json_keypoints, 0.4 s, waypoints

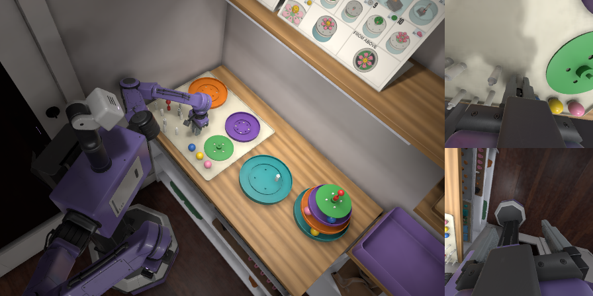R 370 -206 366, 0 0 -100, 0 -100 0, 94. L 196 474 38, -6 -11 -99, 88 -48 0, 15. Base. Camera 550 -382 1367, -13 52 -84, 93 36 8
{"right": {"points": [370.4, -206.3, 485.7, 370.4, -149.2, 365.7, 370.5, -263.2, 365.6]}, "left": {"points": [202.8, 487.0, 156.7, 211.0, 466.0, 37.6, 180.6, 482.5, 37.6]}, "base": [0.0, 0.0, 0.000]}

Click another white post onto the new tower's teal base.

{"right": {"points": [369.6, -207.4, 485.3, 369.6, -150.3, 365.4, 369.6, -264.3, 365.3]}, "left": {"points": [239.8, 473.6, 192.6, 242.2, 456.2, 73.5, 224.6, 465.7, 73.4]}, "base": [0.0, 0.0, -0.001]}
